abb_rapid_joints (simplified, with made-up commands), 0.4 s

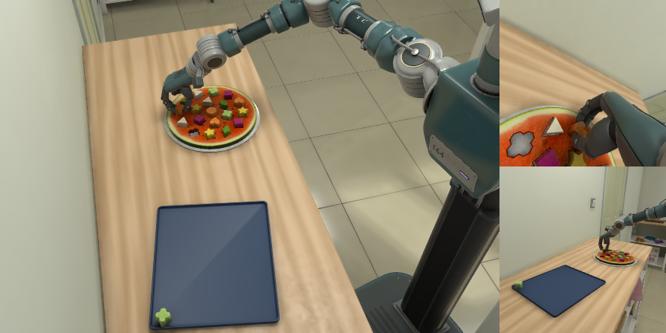R joints 60 89 -85 73 78 -32 30, 451 -666 45, 0 0 -100, 82 -57 0, 20, tips 16 29 124, 24 64 125, 6 64 125, -10 43 56, -22 42 51. Torso joints 742. Base. Camera 803 465 1067, -31 -60 -74, -89 46 0
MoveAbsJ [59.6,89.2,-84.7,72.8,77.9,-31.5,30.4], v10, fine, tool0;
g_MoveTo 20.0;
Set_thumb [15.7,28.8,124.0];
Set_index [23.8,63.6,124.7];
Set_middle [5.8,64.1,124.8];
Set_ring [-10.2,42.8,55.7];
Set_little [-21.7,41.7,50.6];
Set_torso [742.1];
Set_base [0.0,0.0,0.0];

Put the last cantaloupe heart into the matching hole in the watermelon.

MoveAbsJ [58.2,87.9,-85.6,71.2,78.1,-29.5,30.8], v40, fine, tool0;
g_MoveTo 4.9;
Set_thumb [16.9,38.8,121.3];
Set_index [23.1,59.2,123.4];
Set_middle [5.6,58.7,122.9];
Set_ring [-10.3,43.0,55.3];
Set_little [-21.2,41.4,51.2];
